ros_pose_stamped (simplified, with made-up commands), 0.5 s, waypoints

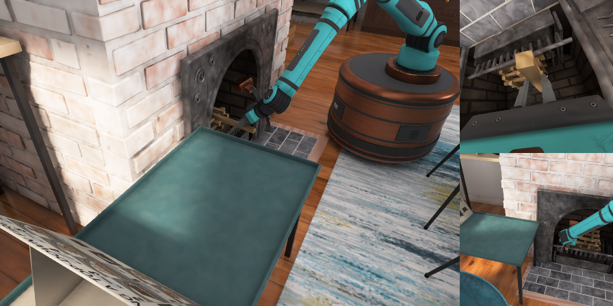R -351 -894 364, -68 -6 -73, 7 -100 2, 19. Base. Camera 370 -1839 1100, -51 62 -60, 75 66 3
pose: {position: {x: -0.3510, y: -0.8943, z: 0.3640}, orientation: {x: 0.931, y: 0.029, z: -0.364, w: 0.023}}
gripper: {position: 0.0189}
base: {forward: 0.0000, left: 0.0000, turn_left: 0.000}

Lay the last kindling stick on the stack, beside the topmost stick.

pose: {position: {x: -0.5561, y: -0.8719, z: 0.3371}, orientation: {x: 0.922, y: 0.085, z: -0.375, w: 0.034}}
gripper: {position: 0.0099}
base: {forward: 0.0001, left: 0.0002, turn_left: 0.000}
